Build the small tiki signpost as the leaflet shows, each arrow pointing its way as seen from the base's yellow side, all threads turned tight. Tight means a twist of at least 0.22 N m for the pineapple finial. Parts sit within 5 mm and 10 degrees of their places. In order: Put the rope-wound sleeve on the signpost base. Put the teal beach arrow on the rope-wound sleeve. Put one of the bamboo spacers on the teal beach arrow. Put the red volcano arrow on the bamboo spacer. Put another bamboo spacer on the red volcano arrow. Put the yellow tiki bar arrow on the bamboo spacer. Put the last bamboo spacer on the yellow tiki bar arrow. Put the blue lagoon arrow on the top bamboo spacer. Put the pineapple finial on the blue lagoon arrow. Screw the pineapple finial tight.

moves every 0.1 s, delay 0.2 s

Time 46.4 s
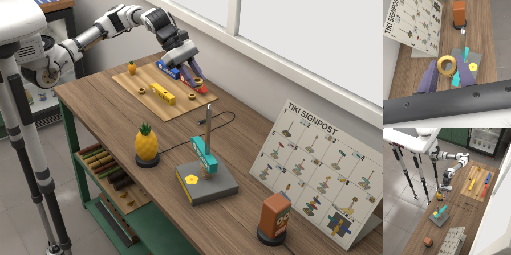C538 R510667525556568453435501424033e433658628

hold
hold
hold
hold
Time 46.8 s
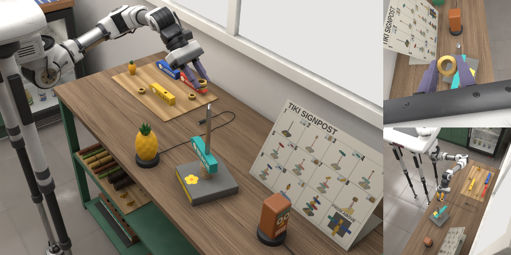C538 R512664520555568450433500426033e437657622

R508502482
R515503464501501500500
R515505462
R511506473500500499500
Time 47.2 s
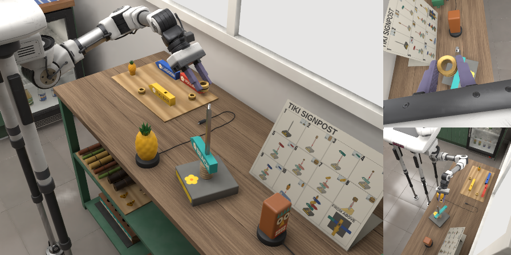C538 R514665515554568450433500426033e439656620

R506508487
R502512496
R500518499
R500523500
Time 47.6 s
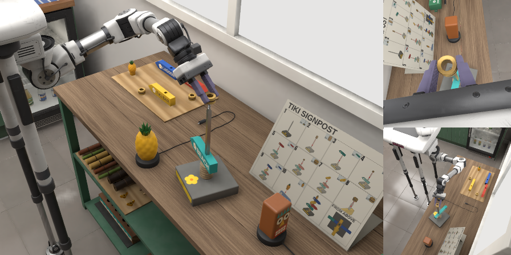C538 R518668505555568450432501426033e445655610

R500530501
R500537501
R500544500
R500548500
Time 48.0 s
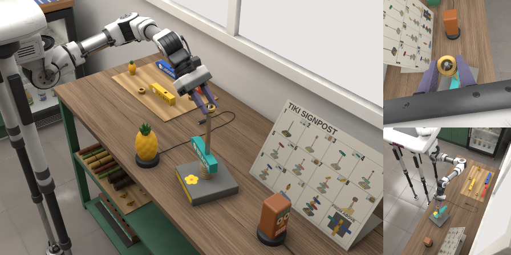C538 R518679505555567450432501426033e446660611

R500550500
R500549500
R500549500
R500547500
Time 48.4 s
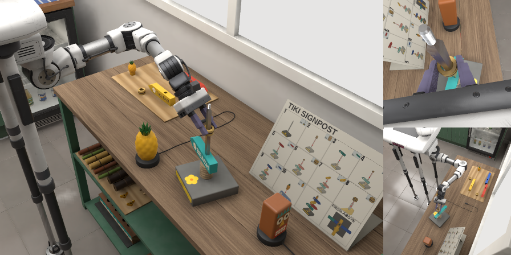C538 R519700505555567450432501426032e446669614

R500537500
R500524500
R500511500
R500503500
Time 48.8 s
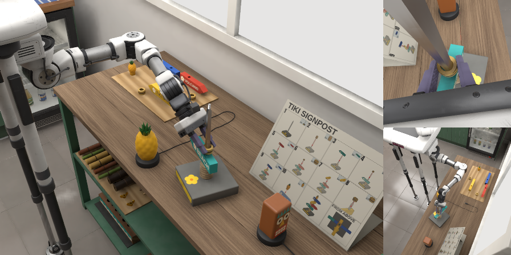C538 R519718505555568450432500426032e447680615

hold
hold
R500501500501500501523
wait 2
R500502500500500500500
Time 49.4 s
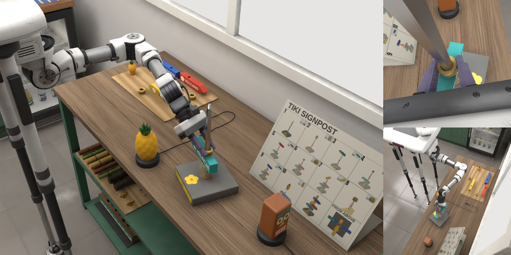C538 R519720505555567450432501426032e447681615

R500500500
hold
R492492507
R480479519
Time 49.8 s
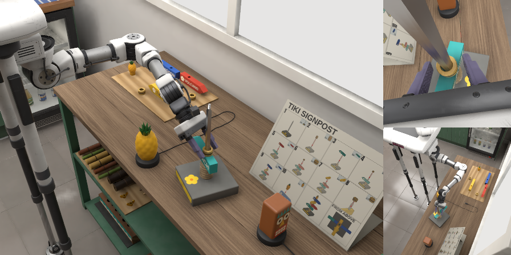C538 R519720505555567450432501426055e447682615

R474474532500501499500
R475479541
R482490547500501500500
R490502551501501501500
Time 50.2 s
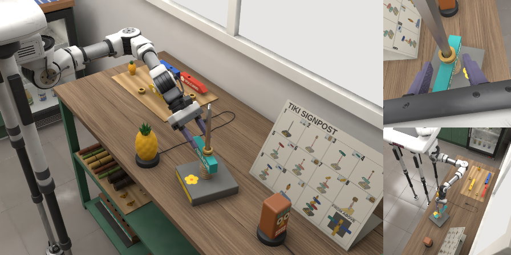C538 R512713513555567450432501427055e441678623

R494508553501502501495
R496510554500502501500
R496510554500502501500
R496510554
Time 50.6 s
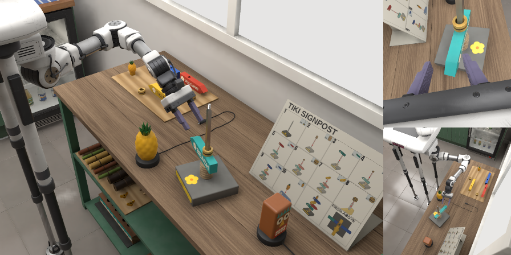C538 R506712532554568450431502427055e425678639

R496511553501502501500
R496511553
R497510553500501500500
R496510553500502500500
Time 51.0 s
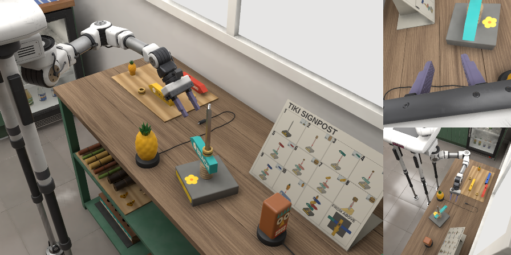C538 R504717558552569449429501430050e407683649

R496510554501502501500
R497510554
R497510553501501501500
R496510553501502501500
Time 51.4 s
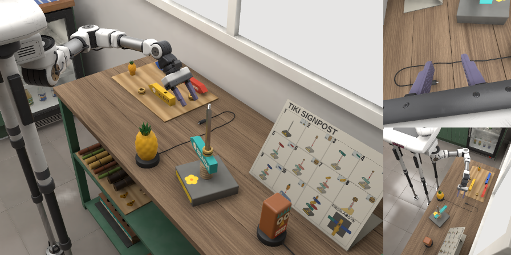C538 R502721582551569448428502431050e393690653

R496510553
R496510553500502500500
R497510554
R497510554501501500500
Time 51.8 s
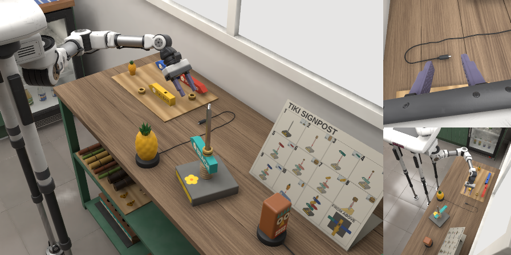C538 R501725606549570448426502432050e385696654

R496510553501501501500
R496510553501502501500
R497510553
R497510553501501500500
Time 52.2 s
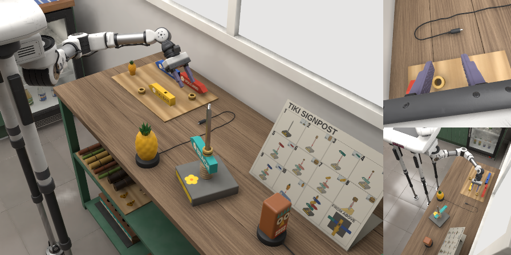C538 R499729630548570447425502434050e382699654

R496510553501501500500
R496510553501502501500
R497510553
R497510554501501501500
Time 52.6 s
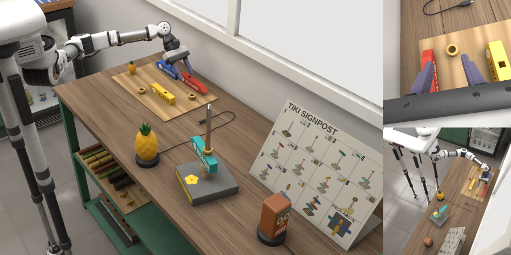C538 R497733653547571447423503436050e386699653

R497508541501501500500
R499503519
R501501504
hold
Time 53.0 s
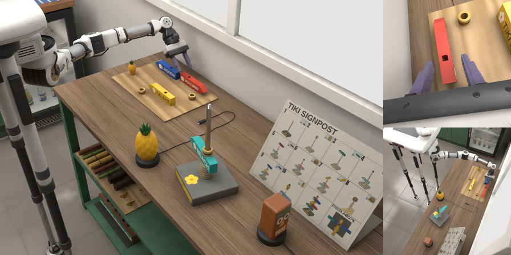C538 R496737675545571446422503438050e398696651

hold
R503515496501499501500
R507529492
R508531492
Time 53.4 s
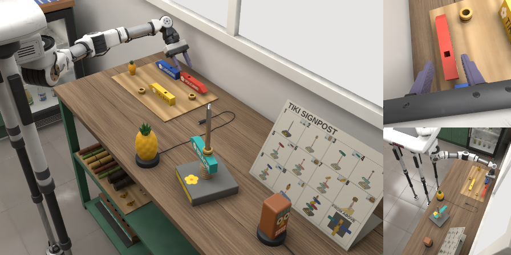C538 R496737676545571446422503438050e400696650

R505523494
R502513496
hold
hold
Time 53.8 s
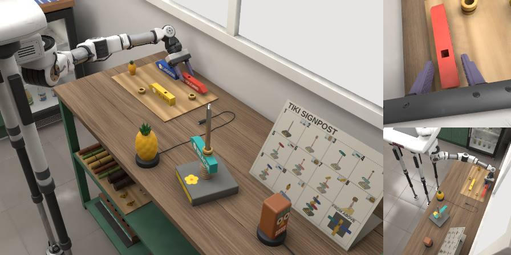C538 R499748673545572447422503437050e401702649

R500500500500500501460
R500500500500500501460
R500500500500500500460
hold
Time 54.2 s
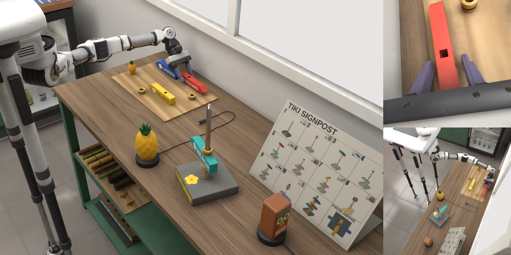C538 R499750673545572447422503437050e402702648

R500500500500500500460
R500500500500500500468
hold
hold
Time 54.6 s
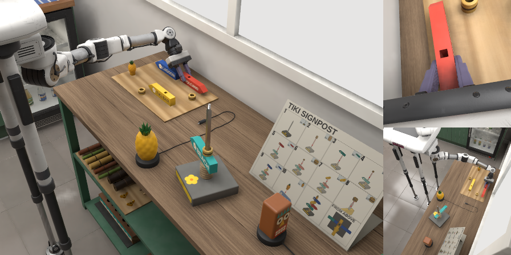C538 R499750673545572447422502437028e402702648

R500496500
R500476499
R501455498
R502446490
R503448481499501500500
R505455470499502500500
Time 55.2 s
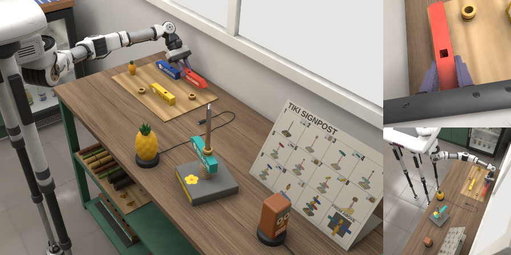C538 R499740672545573448422503437028e400698650

R507461462
R507464459500502499500
R507464458499503499500
R508464458499503500500
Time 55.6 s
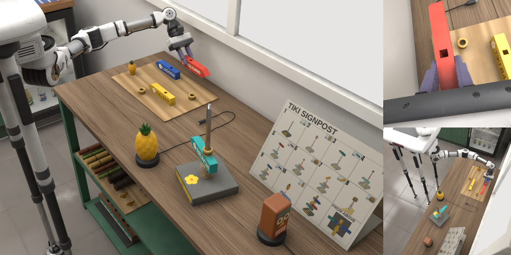C538 R501720660543573447421502439028e395690653

R508465457
R508465457500502500500
R507465457499503500500
R508466456499503500500
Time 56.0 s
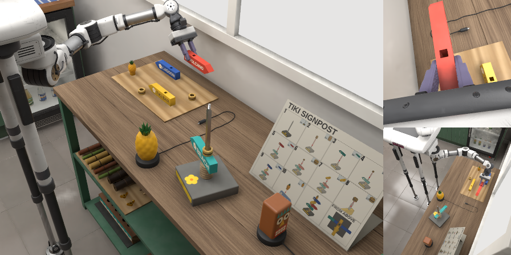C538 R504705641541572445419502441028e395684653

R508468456500503500500
R508468455500503499500
R508469454499502499500
R508471453499502500500
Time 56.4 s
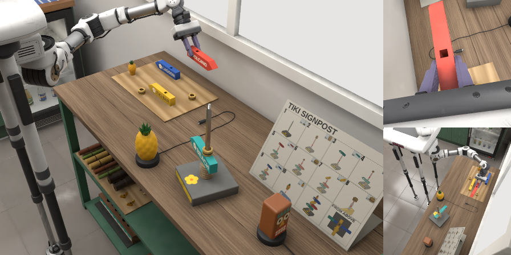C538 R508690621539573443417501445028e399676652

R509473453500503500500
R509474452500503500500
R509476451499503500500
R509479450e521480485
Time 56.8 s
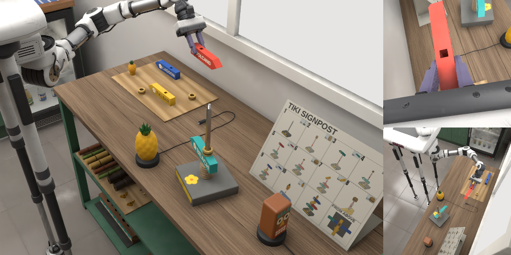C538 R511678600537572442414501448028e407668648

R509481449500502499500
R509483447500503499500
R510486447500503500500
R510489447499503500500
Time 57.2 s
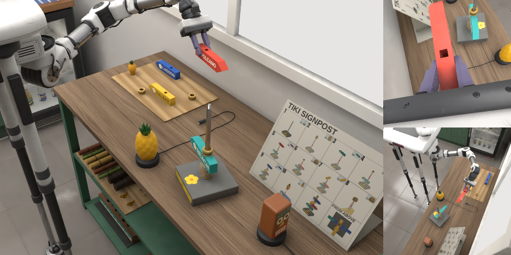C538 R515668578534572440413501451028e416660641

R509491447499503499500
R510493446500503499500
R510495446500503500500
R510497445499503500500
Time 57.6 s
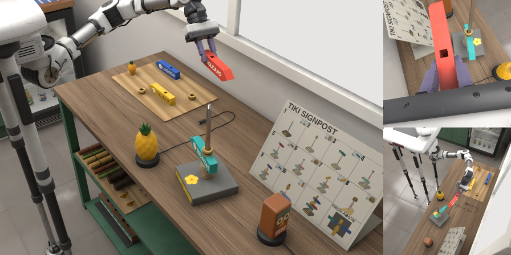C538 R519663555532572438410501456028e428655631

R510499446
R509500446500502499500
R508500449500503499500
R506501469
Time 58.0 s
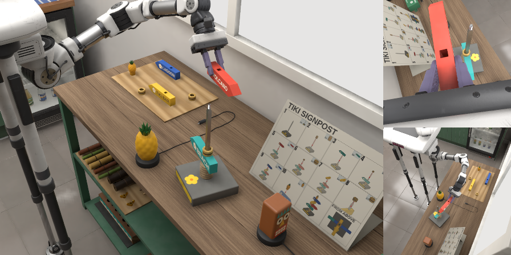C538 R524662531529572437409501459028e439652618

R502500490
hold
hold
hold
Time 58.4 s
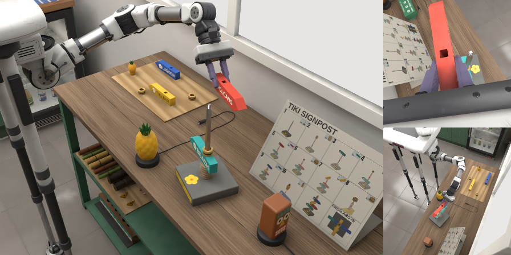C538 R526662516528572436408501462028e445651608

hold
R487502490500500501500
R474504480
R474504480
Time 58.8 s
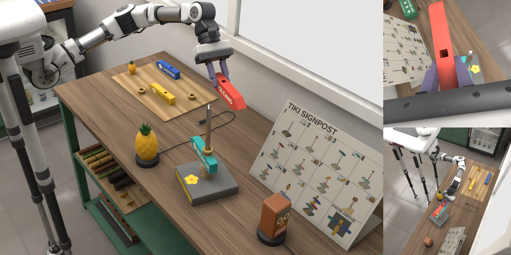C538 R526662517528571436408502462028e445651608

R482505486500501501500
R491510493500501501500
R497515498
R500520500
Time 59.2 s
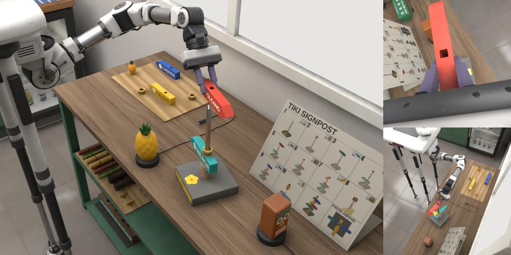C538 R516664509527572436407501462028e443649610

R500525500
R500535500
R500544500
R500549500
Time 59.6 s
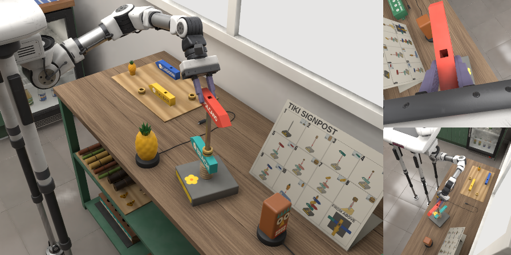C538 R516671508526572436407500462028e443652612

R500552500
R500553500e502519505
R500551500
R500540500
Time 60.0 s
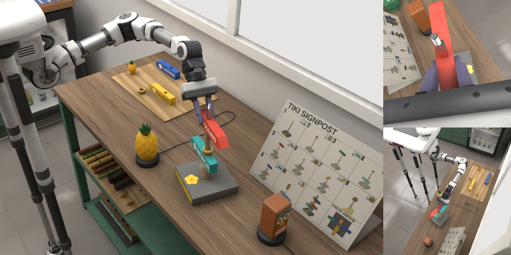C538 R516694509526572436407500462028e444662615

R500528500
R500513500
hold
hold
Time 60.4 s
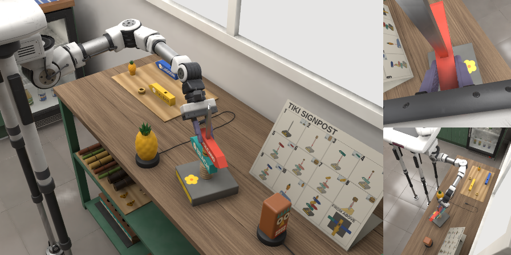C538 R516712509526572436407500462028e445669616

R500502500
R500502500501500501522
hold
hold
hold
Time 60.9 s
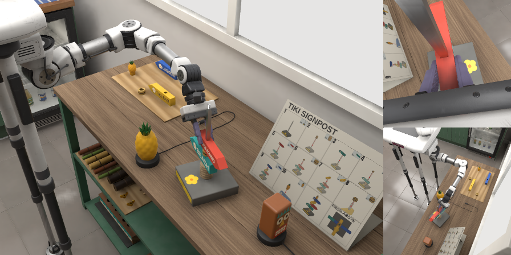C538 R516712509527572436407500462028e445669616

R500500500500500500500
R500499500
R499497503
R494485516
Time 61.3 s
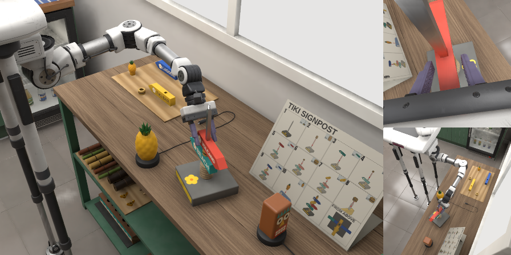C538 R516713509526572436407500462050e445669616

R489474532
R487477543499498500500
R488488547499496500500
R492501549500493500500
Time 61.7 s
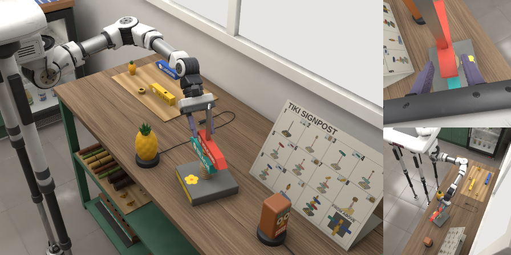C538 R514707516527572436407500462050e440667622

R495512549500491500505
R496517550500491500500
R496517550500491500500
R496517550500490500500
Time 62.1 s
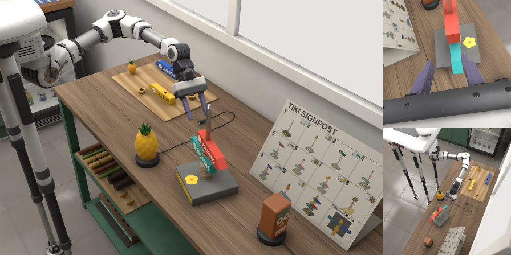C538 R510706537533572439412501453050e426667636

R497517550500490500500
R496517550500490500500
R496518550500490500500
R496517550500490500500
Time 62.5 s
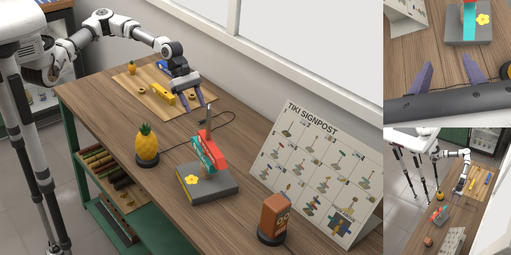C538 R508714559542571444420501441055e412670646

R497517550500490500500
R496517550500490500500
R496517550500490500500
R496517550500490500500
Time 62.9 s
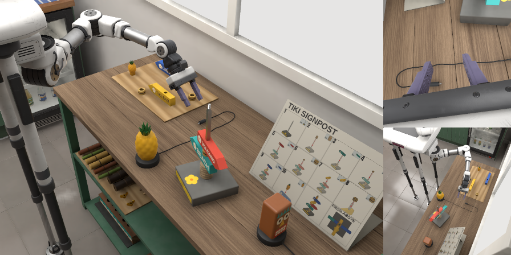C538 R506721581550571451430501429055e398674652

R496517550500490500500
R496517550500490500500
R496517550500490500500
R496517551500490500500
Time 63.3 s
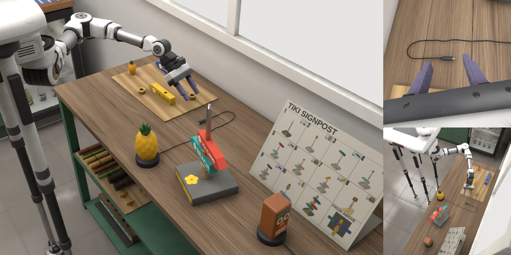C538 R505729603557571459441500419055e386678655

R496517551501490500500
R496517550501490500500
R496516546500491500500
R497510529500494500500
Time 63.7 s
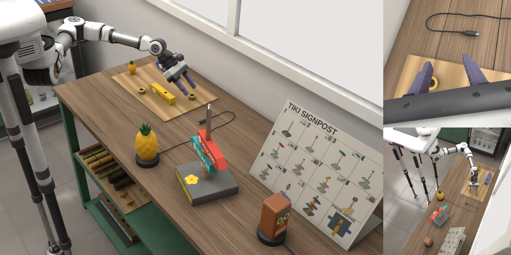C538 R503736626563571468454501411055e378683656

R499503510
hold
hold
R505515498
